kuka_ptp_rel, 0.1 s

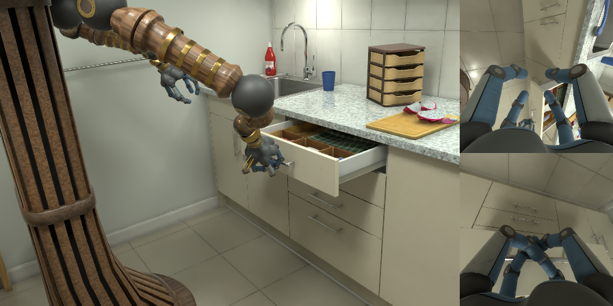R joints 53 60 -124 101 18 -48 20, 665 -145 770, 52 17 -84, 34 86 39, 0, tips 0 3 132, -1 6 151, -13 4 151, 4 -9 153. L joints 82 84 -117 136 31 -61 -63, 580 358 1019, 57 0 -82, 58 71 41, 57, tips 0 39 179, 38 0 179, 0 -39 179, -38 0 179. Torso joints 455. Base. Camera -214 -1323 1413, 47 81 -35, 84 -53 -8

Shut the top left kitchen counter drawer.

R: PTP_REL {A1 -0.78, A2 0.23, A3 0.47, A4 -1.07, A5 0.77, A6 0.58, A7 -0.30}
R: GRIP(15.6)
R: SET_index({index_x -1.0, index_y 0.0, index_z 2.0})
R: SET_middle({middle_x 0.0, middle_y 1.9, middle_z -1.0})
L: GRIP(57.4)
